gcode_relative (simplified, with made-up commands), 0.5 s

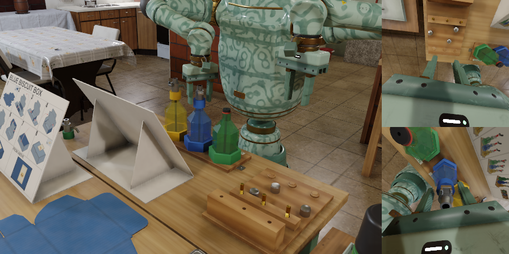R 384 32 193, 1 0 -100, 96 -27 1, 58. L 391 410 306, 1 -1 -100, 0 -100 1, 39. Base. Camera 1096 867 590, -57 -71 -42, -78 63 1

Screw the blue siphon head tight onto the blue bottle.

T1 G91 G1 X-0.8 Y0.3 Z0.5 A-0.1 B-0.2 C-22.7 S58.4
